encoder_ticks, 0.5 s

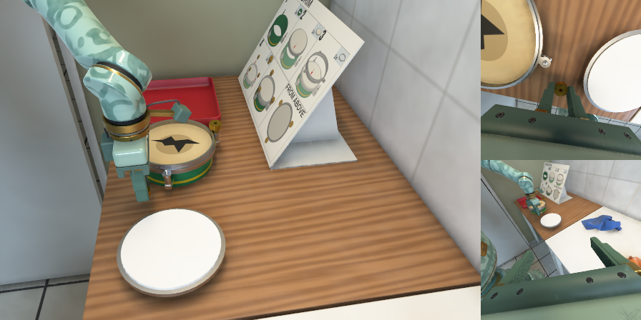R joints -3 49 7 136 -110 74 -63, 361 -187 276, 35 81 -47, 94 -34 11, 110. L joints 68 65 -96 105 -132 76 37, 390 347 54, 0 0 -100, 21 -98 0, 24. Torso joints 390. Base. Camera 570 -142 504, -1 79 -62, 100 2 0
2011,2601,2122,3591,797,2893,1332,110,2819,2782,958,3244,542,2915,2466,24,390,0,0,2048

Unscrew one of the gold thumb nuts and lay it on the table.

2014,2601,2120,3589,796,2893,1333,110,2778,2754,956,3199,528,2867,2484,15,390,0,0,2048
